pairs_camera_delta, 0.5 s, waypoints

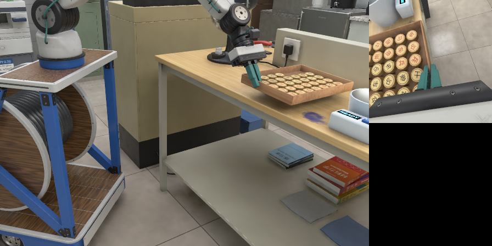R 232 -126 1046, 31 95 -11, -85 22 -49, 5. Camera 1185, 2 -91 -42

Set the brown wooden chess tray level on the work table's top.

position x=+36 y=+19 z=+32 rotation rx=+0.3 ry=+0.4 rz=-1.5 grip=-5
